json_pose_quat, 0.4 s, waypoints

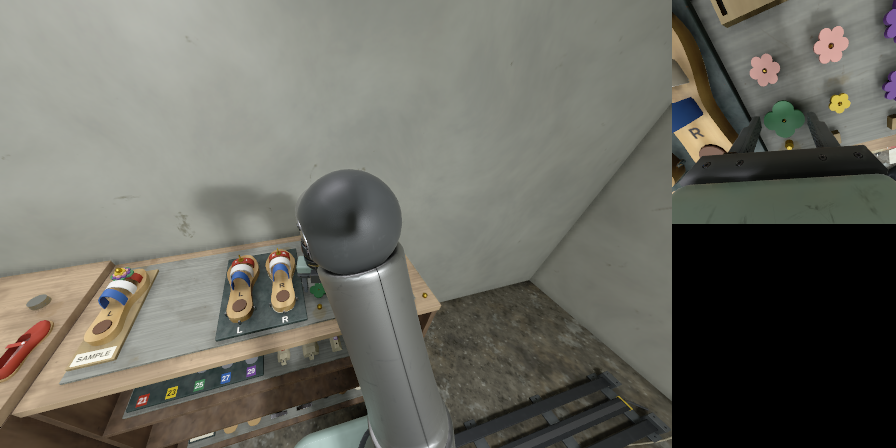R 461 77 36, 0 0 -100, -23 -97 0, 67. Base. Camera 17 129 624, 77 -19 -60, -24 -97 0
{"arm": {"position": [0.461, 0.077, 0.036], "rotation": [0.000, -0.993, 0.116, -0.001], "gripper": 0.067}, "base": [0.000, 0.000, 0.000]}

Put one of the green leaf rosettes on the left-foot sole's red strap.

{"arm": {"position": [0.461, 0.077, 0.033], "gripper": 0.039}}
